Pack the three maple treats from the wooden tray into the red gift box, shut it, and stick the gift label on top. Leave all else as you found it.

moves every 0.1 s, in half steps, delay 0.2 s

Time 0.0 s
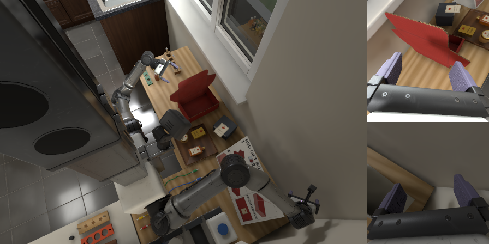C566 R633763270552574543585464461094e544701289 L476766451581552471448539424094e388794425

hold
R500494500 L500494500
R500482500e500482500 L500482500e500482500
R500466500e500464500 L500466500e500466500
R502452500e500454500 L500452500e500454500
R500446500e498452500 L500446500e501450504
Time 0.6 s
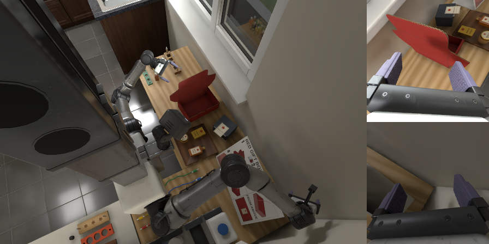C566 R633761270552574543585464461094e543700289 L476764450581551471448539424094e389793425

R500450500e498454500 L500450500e500452502
R500454500e500456500 L500454500e500454502
R500458500e500458500 L500458500e500458500
R500458500e500458500 L500460500e500458500
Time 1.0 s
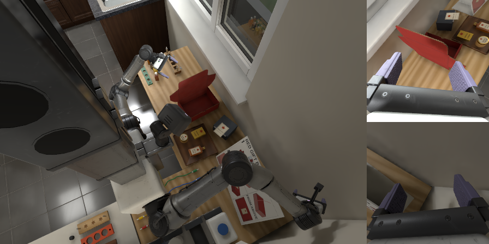C566 R633750270552574543585464461094e543690289 L476753451581551471448539424094e389782426

R500468500e502462500 L500468500e499464496
R500482500e504472501 L500480500e499476494
hold
hold
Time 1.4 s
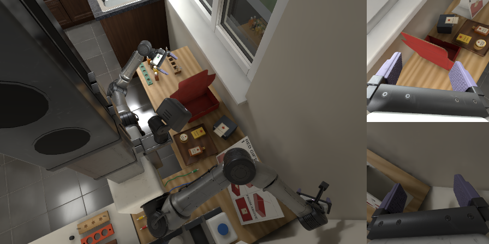C566 R633742270552574543585464461094e543681289 L476745451581552471448539424094e388774425

hold
hold
hold
B495500504
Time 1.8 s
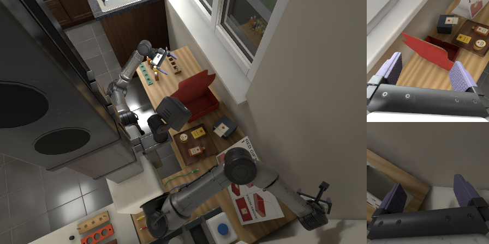C566 R633742270552574543585464461094e544680289 L476745450581551471448539424094e388773425

B481500514
B465500527
B454501536
B453502537
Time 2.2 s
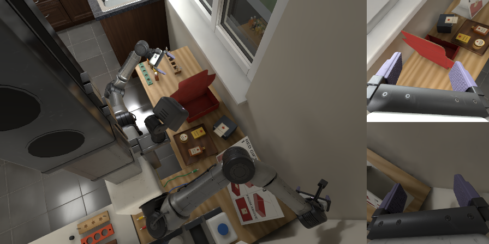C566 R631741273551574545585464463094e541680290 L469745450582551473450540423094e384773423

B462502530
B478502517
B492501510
B497501516
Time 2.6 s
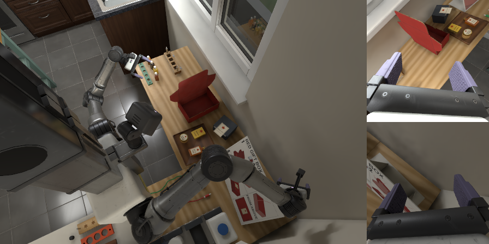C566 R614743283546574549589464471094e525680292 L436745444584552481458539418094e355773409

B495501532
B489501549
B485502562
B483504569
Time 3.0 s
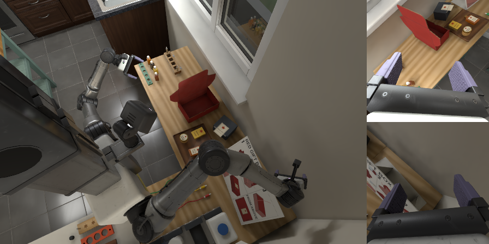C566 R613742296543574552590464477094e521680296 L425745444585551487463539416094e346773404

B483505572
B484505570
B486505562
B489505551
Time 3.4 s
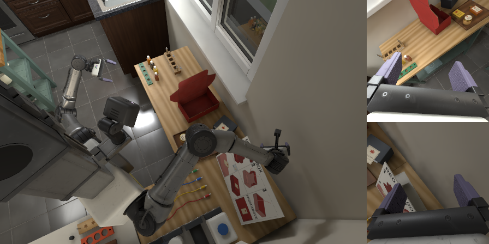C566 R600742331532574559593464495094e511680313 L386745439586551504481539410094e318773385

B492504536
B496502519
hold
hold
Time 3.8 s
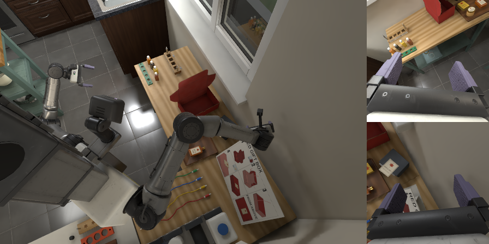C566 R587742353523574563593464508094e500680325 L361745432584551515493539408094e299773367

hold
hold
R498502498498500502500 L504500499502502500495
R497506483485496504500 L537496494509512506500
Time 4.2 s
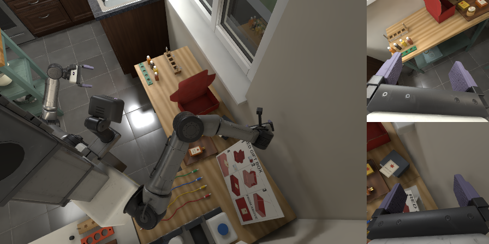C566 R587742353523574563593464508094e499680326 L361745432584551515493539408094e298773366

R493510468471490505500 L571492490519522509490
R493510458463488504500 L589492487522528512500
R496508455461490504500 L592496485522530512493
R498504451461490504500 L590498485524530512500
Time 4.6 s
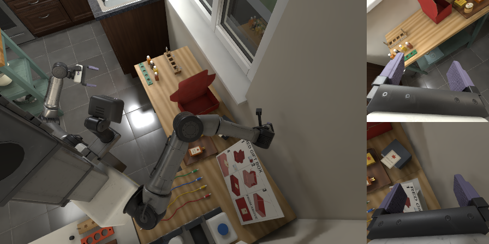C566 R586744349519582553593468517094e499681326 L371744430583554511482546413084e298770369

R503500448461490502497 L590500485524530512495
R505496444462492500500 L592502485524530512500
R507492444462492500500 L591506487522530512494e535466555
R512490443460492497500 L589508487523530510500e561498559
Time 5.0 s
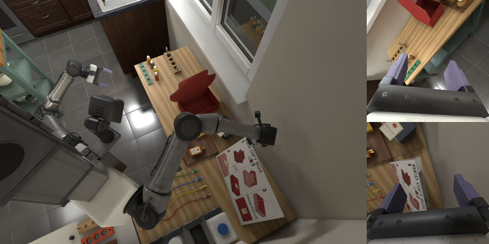C566 R586744338515594530592476531094e499684328 L389744427580561503459557429073e299760378

R516486442460494495496 L592510485525530510495e581520560
R518482440461494493500 L592514485524530512500
R518480440461494493500 L592518485524530512495
R520476443463494492500 L589520487522530512500
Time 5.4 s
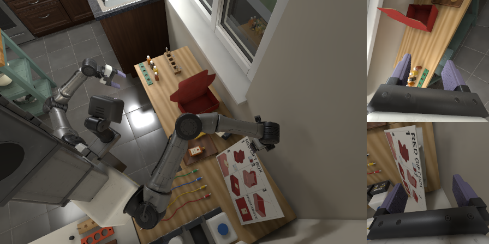C566 R588742327516599503590484541090e500687330 L408746424574567497441563450062e310757390

R522474443463494492500 L589522487522530512495
R524470443461494489500 L589526487524530512500
R525468445461496489497 L589528487524530512495
R525466449462496487497 L589530489522530512500
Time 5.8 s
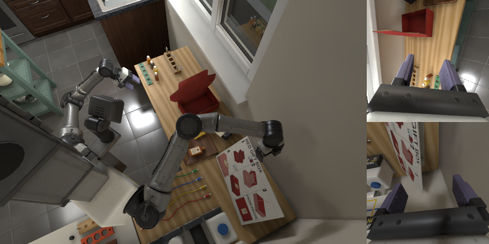C566 R593737314522595477587492549090e501691331 L427751421567574494427564475052e330761399

R525466449462496487500 L589532489522528512495
R524464453462494487500 L589536489524528512500
R526462456462494487500 L589538487525530510494
R525460460464496486500 L587540486523530510500
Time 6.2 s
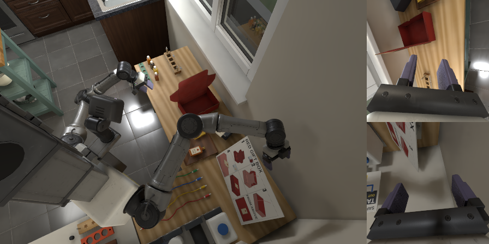C566 R598729304531583453585498553087e502696333 L446757419559581493419559502042e349763405

R523462461464496486500 L587544488522530512500
R520462465462494487500 L587546488524528512500
R519462469462494487497 L589548489524528512500
R519462473462494487500 L589552489524530512500
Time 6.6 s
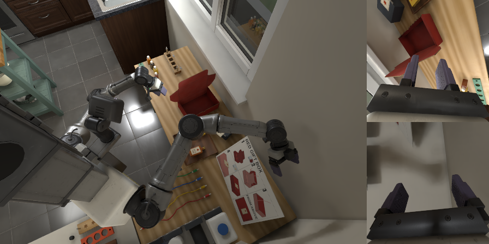C566 R603721295540564435583505556087e504702334 L464766416550586495418549529036e367764406

R518464477462494487500 L589554489522530512500
R516466480464494488500 L589556489522530512500
R515468484463494490500 L589558491523528510500
R512470490461494489500 L589560491525528510500
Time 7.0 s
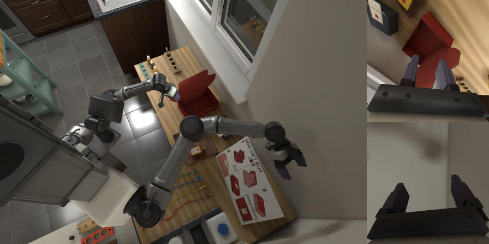C566 R607713290548541422581513557084e505710335 L483777414542591500423535554036e385763404

R509472493461494491500 L589564489525530510500
R507476497461494491500 L589566489524530512500
R507478497461494491497 L589568491522528512500
R504482503461494493500 L587570490523528510500
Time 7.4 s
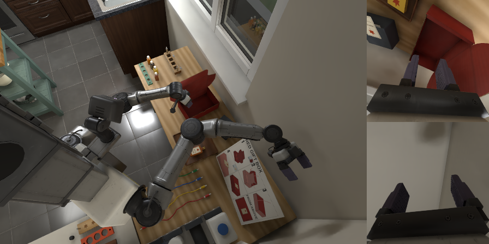C566 R609707288553515417580523555084e506719336 L501790412535593508435518574036e403761398

R501484504463496494500 L581568491521526510500
R499490504476498496500 L552544495513516506500
L521516497506506501500
hold
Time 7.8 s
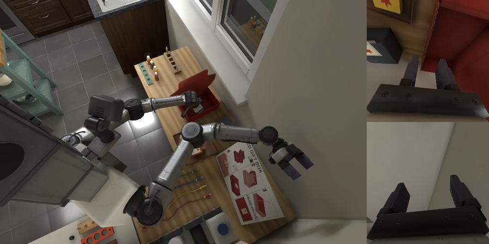C566 R609704288556490418579534550081e506731337 L519803410529594516450501586036e423759387

hold
hold
hold
hold
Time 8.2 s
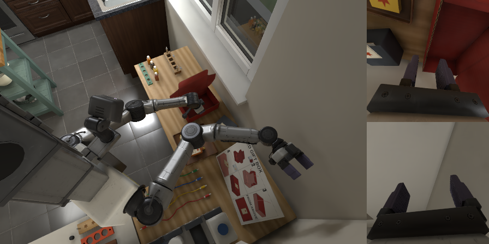C566 R609703288556489418580534550081e506733336 L519804410530594517451500587036e426759384

hold
L500530502500500500497
L501558504500500500491
L499572504
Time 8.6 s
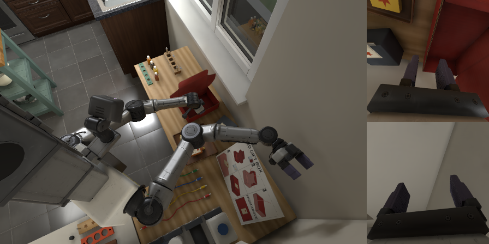C566 R609703288556489418580534550081e506733336 L519804410530594517451500587036e426759384

L500566502500500500484
L500560502
L500552500
L500530498
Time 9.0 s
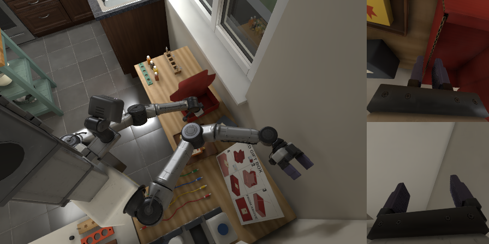C566 R609703288556489418580534550081e506733336 L519819410530594517451500587020e428763380

L500510500
hold
L500500502500500500480
hold
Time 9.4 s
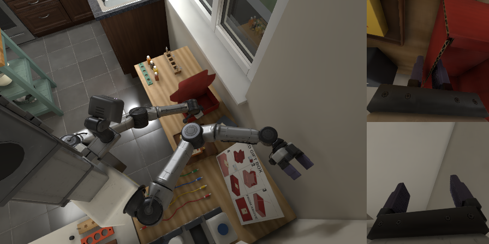C566 R609703288556489418580534550081e506733336 L519824410530594517451500587020e430765376

hold
hold
hold
hold
hold
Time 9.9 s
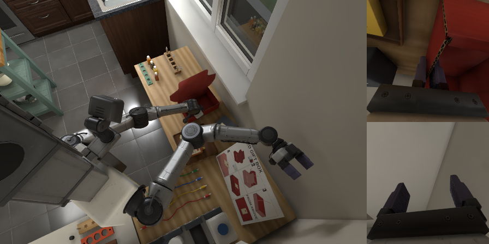C566 R609703288556489418580534550081e506733336 L519824411530594517451500587006e430765376

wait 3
R497496506484498497500 L476500500500514500500e462510532
R494492511468496497500 L449498500500528500500
R491494519460494495500 L428500504500534500500
R488494522460494495497 L431502502500536500500
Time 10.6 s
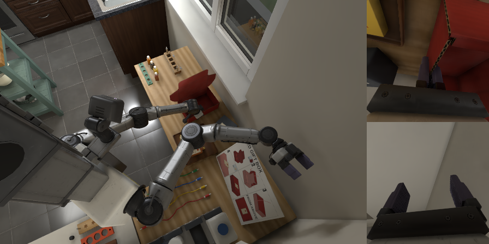C566 R609703289556486419580535549081e506734336 L519824410531594516454500589003e428766378

R488492524460494495500 L437500503500536500500
R483492528460494495496 L436500505500536500500
R480494535461494493500 L436500509498536500500
R477496541461494493500 L434500509500536500500
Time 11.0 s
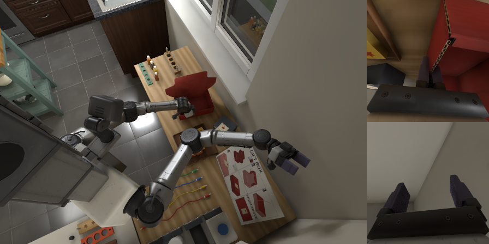C566 R607701293559462429579546541081e504748335 L505824411533594508477500597003e410771390

R476494547461492493500 L438500510500534500500
R473492552461490491497 L437500512500534500500
R472490560463488492500 L439500514498536500500
R470490568463488492500 L438500516500536500500e445490523
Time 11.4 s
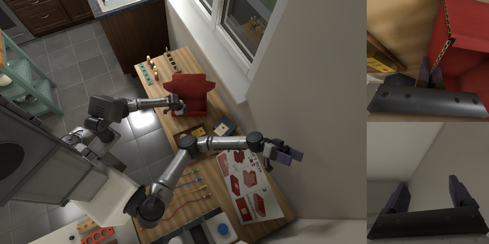C566 R603700301560442445579553531077e501763331 L491824412534594499503500600003e396773396

R467490576463486492500 L440500516500536500500
R466490579463486492500 L440500518500534500500
R465490585463484492500 L442498519500534500500
R466492592463484494496 L442500521500536500500
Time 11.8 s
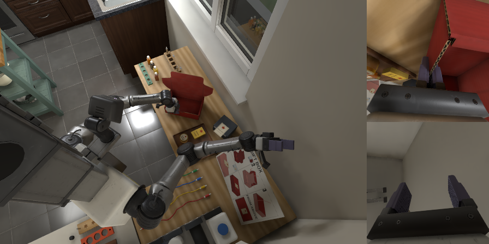C566 R596698315560427469580556523074e499775325 L478824416533594491529500596003e384771400

R464494593463484494500 L444500521498536500500
R465496589467486492500 L450500520500532500521
R476498557479492494500 L469500513500520500500
R492500523 L489500504
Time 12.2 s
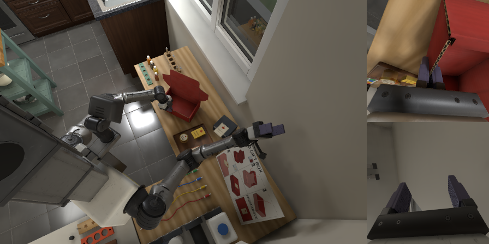C566 R589696334559419496580557517074e499783319 L466824420529594482552500585003e376770403

hold
L500500500500500500500
hold
hold
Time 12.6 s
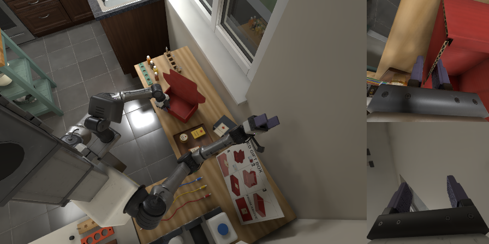C566 R586696341557418506581557514070e500785317 L462824421528594480560500580024e373769403

hold
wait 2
R483500540484494497500 L502456498
R466502579471488493497 L505416493500498500506
R457508598463486492500 L519414471500488500500
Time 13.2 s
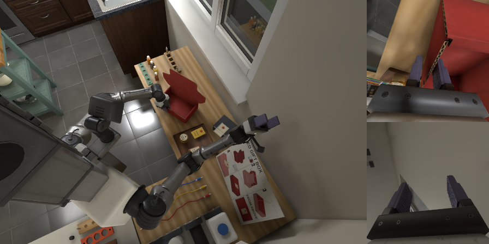C566 R586696342557418506581557514070e500785317 L462824421527594480560500580024e373769403

R455510598463488492500 L534446441500476502513
R456514594461490491500 L551476415500470502500e525498498
R456518594461490489500 L556494408500466502513
R454522592461490489500 L558502408500464502500
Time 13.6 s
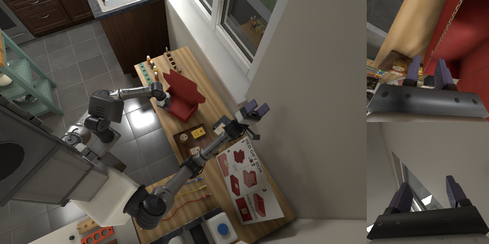C566 R577698361550420532583555507067e503789312 L467809413529594483550500586035e373765405

R455526588461490489500 L556504408500464502507
R456528582461492489500 L556504406500464502500
R456530578462492487496 L556504406500464502507
R457532574462492487500 L556502408500464502500
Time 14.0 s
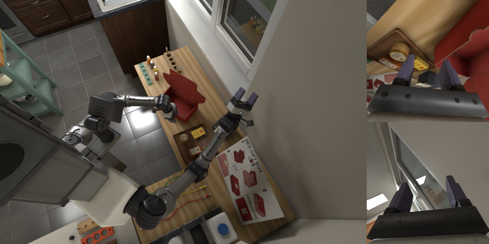C566 R568702380542428556587550498067e510789306 L479809394531595491527500596051e381768403

R460534568462494487500e552476470 L554504408500466502507
R463536561462494487500e551472472 L554504408500466502500
R464540557460494487500e553466473 L554502408500464502506
R467540551460494487500 L554502408500464502500
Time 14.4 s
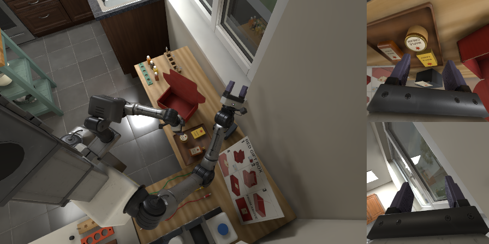C566 R559709395534443575591540490063e519786300 L490810374531595499502501600065e395773396

R470542546462494487497 L554504408500464502507
R471544538461492489500 L554504408500464502500
R474544532463494490500 L551502413502468502500
R485528518477496494500 L534502443502480500500
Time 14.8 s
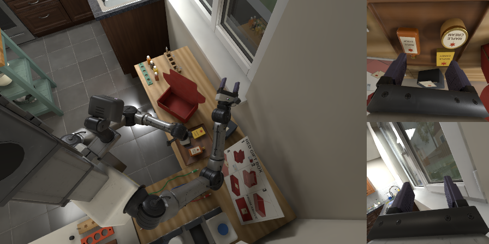C566 R552718405526463589595528484060e529778295 L501810355529595506476501597078e411777385

L512502480500492500500
hold
hold
hold
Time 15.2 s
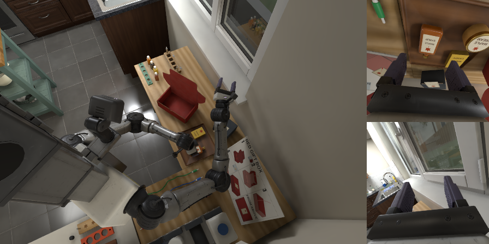C566 R550723408523475594596523483060e536771292 L507811346527596511464500593078e421778375

hold
L500500500
R502498500
hold
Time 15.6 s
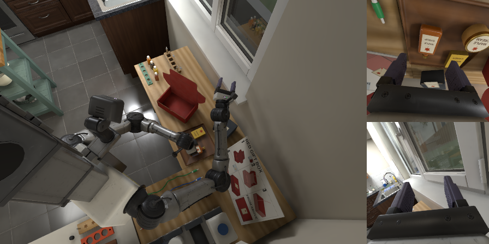C566 R550723408523475594596523483060e536771292 L507811346527596510465500593078e421778375

R502500498
hold
L500500500
L508518503
L521550508500502500500
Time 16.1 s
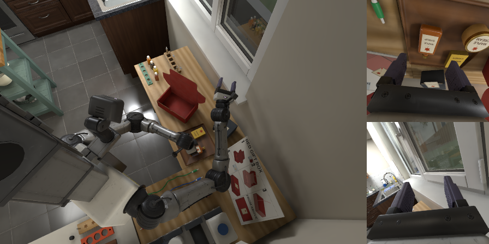C566 R550723408523475594596523483060e536770291 L507811346527596510465500594078e421778375

L527572511500502500495e507512483
L521572508500502500500
L511564504500502500487
L504558501
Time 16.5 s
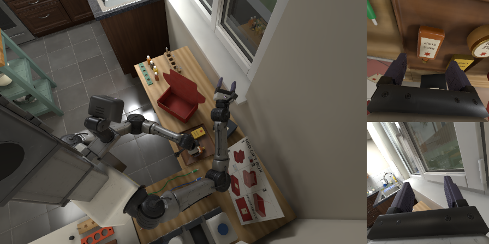C566 R550723408523475594596523483060e536770291 L511819347527596510465500594078e422780373

L500544500
L498522500
hold
hold
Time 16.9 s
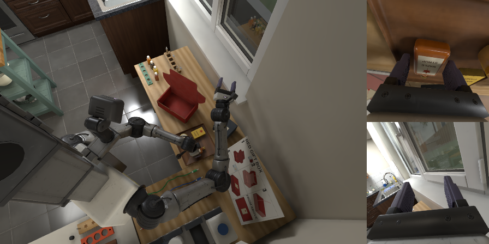C566 R550723408523475594596523483060e536770292 L512831347527596510466500594065e422783369

L500500500500500500460
L500500500500500500460
L500500500500500500460
L500500500500500500460
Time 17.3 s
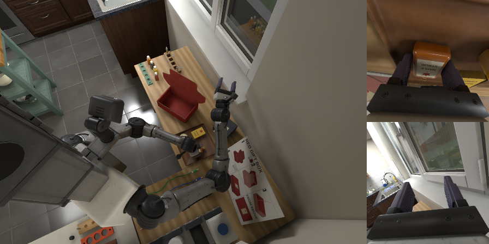C566 R550723408523475594596523483060e536770292 L512832348527596510466500594056e422784369

L500500500500500500490
L500500500500500500490
L500500500500500500490
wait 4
R490518509485498495500 L500466500
R481538517469494493500 L500430500500498500500
R479548517461492491500 L504402503500494498500
R480552511461492491497 L500400512500488500500e510460526
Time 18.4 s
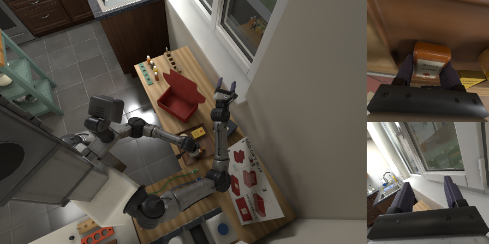C566 R549724409522478595596521483060e538769291 L511830347527596510466500594052e422783370

R479554503461492493500 L489418541500482500500
R482554497461492493500e525444486 L479446574500478500500
R485554491460490495500e520450487 L471476599500478500500
R484554487460490495500e518448489 L470490606500478500500
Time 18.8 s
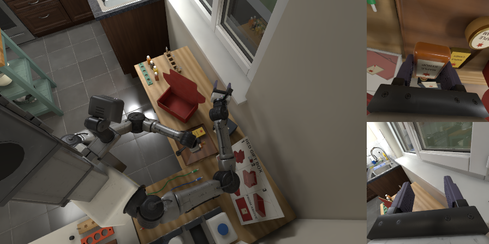C566 R545735411516504599598511483060e545756288 L511810351527596512459500591052e423776375

R487554480460490495500e516450489 L468498608500478500500
R488554474460490497500 L468498608500478500500
R492554466462490500500 L469496608502478500500
R492552462462490500497 L469498608502478500500
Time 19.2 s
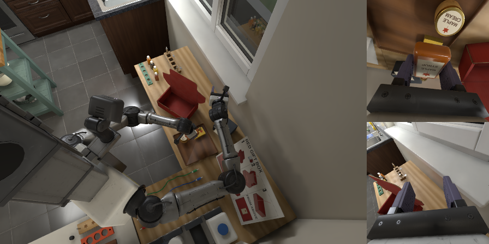C566 R542746409511531595599503488057e549745285 L505807372525596516445500583052e415774384

R497550457462490500500 L470498606500478500500
R496546455463490502500 L468498608500478500500
R497530469475494502500 L470496606500478500500
L470500604500478500500
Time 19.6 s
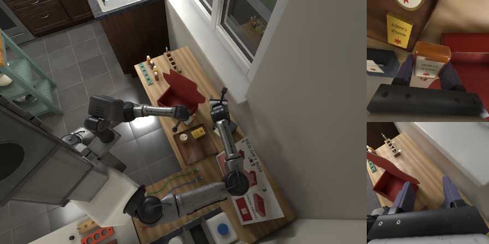C566 R540757401505556583600500495054e551739282 L499807394522596520432500574052e408772390

L478516592500480500500e490486512
L487532575502484500500e499492504
L497526540502490500500e504498499
L500512512
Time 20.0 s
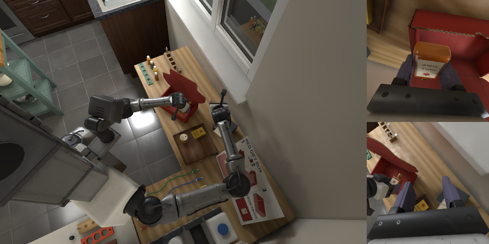C566 R540761397502564577600500497054e551738281 L493808416518596522422500562052e404769394

hold
hold
hold
hold
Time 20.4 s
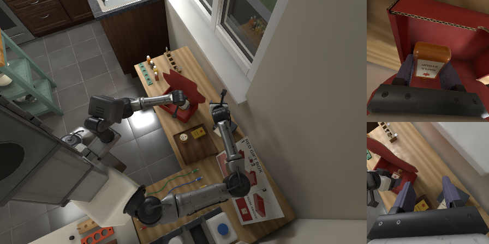C566 R540761397502564577600500497054e551738281 L492812421517596524419500559052e404769394

hold
R500502502
hold
hold
hold
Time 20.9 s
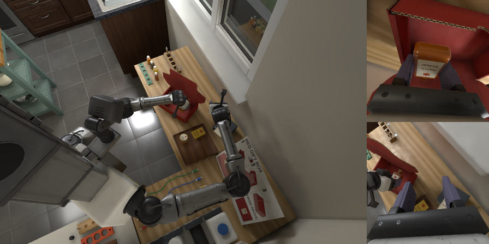C566 R540761397502564577600500497054e551738281 L492812421517596524419500559052e404769394

L503530507
L504562511
L504578511
L505572507
L503562505
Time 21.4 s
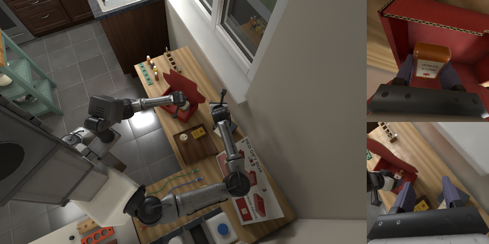C566 R540761397502564577600500497054e551738281 L493818422517596524419500559052e405771392

L502548502500500500510
L500526500
L500510502
hold
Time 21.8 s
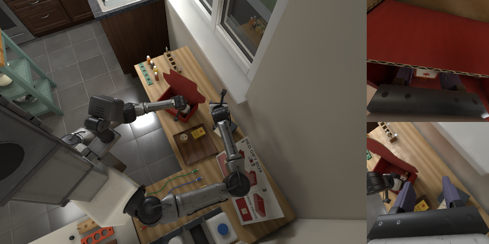C566 R540761397502564577600500497054e551738281 L493831423517596524419500559052e409775388

hold
L500500498
hold
hold
